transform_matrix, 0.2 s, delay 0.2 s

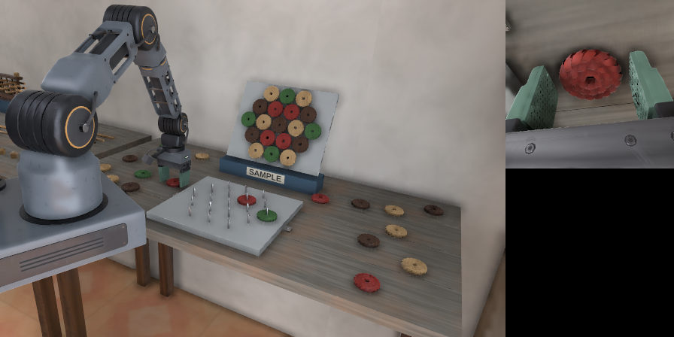R 446 269 20, 0 0 -100, -39 92 0, 68. Base. Camera -100 -742 524, 61 70 -37, 77 -64 6
matrix: -0.920 -0.391 -0.001 0.446 -0.391 0.920 0.001 0.269 0.000 0.001 -1.000 0.020; gripper: 0.068
base: 0.000 0.000 0.000

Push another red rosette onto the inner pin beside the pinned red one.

matrix: -0.920 -0.392 0.001 0.446 -0.392 0.920 0.000 0.270 -0.001 0.000 -1.000 0.016; gripper: 0.028
